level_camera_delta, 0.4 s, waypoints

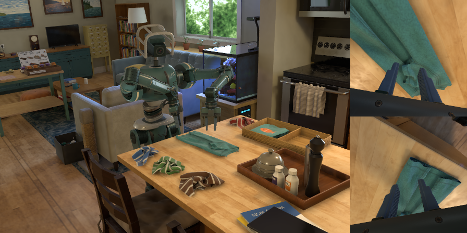R -14 750 1963, 18 97 -18, 24 14 96, 36. L 173 751 1885, -4 97 -22, 99 2 -11, 36. Base. Camera 843, -2 33 94, 100 5 0

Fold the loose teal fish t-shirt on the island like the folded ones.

R490504492503444502500 L461502598498553491500 B500500500
